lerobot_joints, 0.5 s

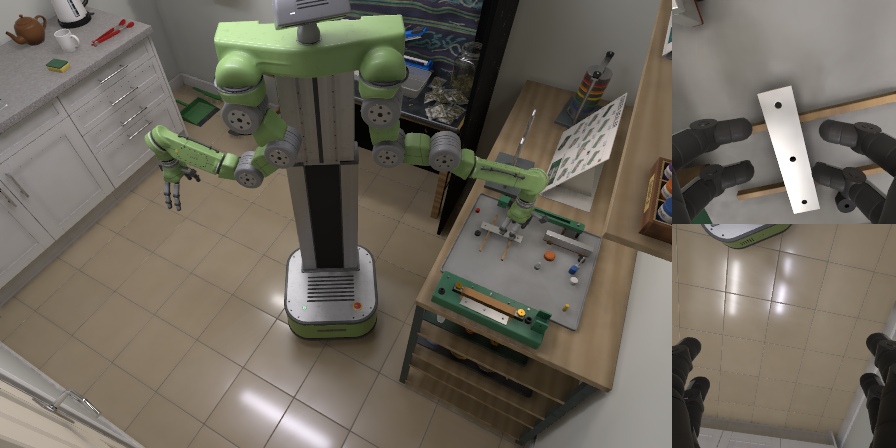R joints 101 -34 69 80 114 155 32, 21 -513 143, 0 0 -100, 95 -31 0, 126, tips 18 -74 147, 18 74 147, -18 74 147, -18 -74 147. L joints 79 10 68 1 29 -93 82, 178 689 45, 3 1 -100, 69 -73 1, 46, tips 18 32 132, 18 -30 131, -18 -30 131, -18 30 131. Torso joints 787. Base. Camera 1136 76 1341, -62 -2 -79, 2 100 -4
{"right_j1.pos": 100.7, "right_j2.pos": -34.4, "right_j3.pos": 69.4, "right_j4.pos": 80.2, "right_j5.pos": 114.4, "right_j6.pos": 154.6, "right_j7.pos": 31.5, "right_grip.pos": 100, "right_thumb_x.pos": 18.4, "right_thumb_y.pos": -73.9, "right_thumb_z.pos": 146.7, "right_index_x.pos": 18.4, "right_index_y.pos": 73.7, "right_index_z.pos": 146.7, "right_middle_x.pos": -18.4, "right_middle_y.pos": 73.7, "right_middle_z.pos": 146.7, "right_ring_x.pos": -18.4, "right_ring_y.pos": -73.7, "right_ring_z.pos": 146.7, "left_j1.pos": 79.4, "left_j2.pos": 10.4, "left_j3.pos": 68.0, "left_j4.pos": 1.0, "left_j5.pos": 29.3, "left_j6.pos": -93.4, "left_j7.pos": 81.8, "left_grip.pos": 37, "left_thumb_x.pos": 18.2, "left_thumb_y.pos": 32.0, "left_thumb_z.pos": 131.6, "left_index_x.pos": 18.4, "left_index_y.pos": -30.3, "left_index_z.pos": 130.7, "left_middle_x.pos": -18.4, "left_middle_y.pos": -30.4, "left_middle_z.pos": 131.0, "left_ring_x.pos": -18.4, "left_ring_y.pos": 29.9, "left_ring_z.pos": 130.9, "t1.pos": 787.1, "forward.pos": 0.0, "left.pos": 0.0, "turn_left.pos": 0.0}

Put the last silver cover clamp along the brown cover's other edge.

{"right_j1.pos": 100.7, "right_j2.pos": -34.4, "right_j3.pos": 69.3, "right_j4.pos": 80.2, "right_j5.pos": 114.4, "right_j6.pos": 154.6, "right_j7.pos": 31.5, "right_grip.pos": 100, "right_thumb_x.pos": 18.4, "right_thumb_y.pos": -73.8, "right_thumb_z.pos": 146.7, "right_index_x.pos": 18.4, "right_index_y.pos": 73.6, "right_index_z.pos": 146.7, "right_middle_x.pos": -18.4, "right_middle_y.pos": 73.6, "right_middle_z.pos": 146.7, "right_ring_x.pos": -18.4, "right_ring_y.pos": -73.6, "right_ring_z.pos": 146.7, "left_j1.pos": 78.5, "left_j2.pos": 15.1, "left_j3.pos": 61.7, "left_j4.pos": 1.2, "left_j5.pos": 28.1, "left_j6.pos": -93.2, "left_j7.pos": 97.9, "left_grip.pos": 32, "left_thumb_x.pos": 18.2, "left_thumb_y.pos": 28.9, "left_thumb_z.pos": 130.3, "left_index_x.pos": 18.4, "left_index_y.pos": -28.0, "left_index_z.pos": 130.5, "left_middle_x.pos": -18.4, "left_middle_y.pos": -27.6, "left_middle_z.pos": 130.8, "left_ring_x.pos": -18.4, "left_ring_y.pos": 28.1, "left_ring_z.pos": 130.7, "t1.pos": 787.1, "forward.pos": 0.1, "left.pos": -0.1, "turn_left.pos": 0.0}
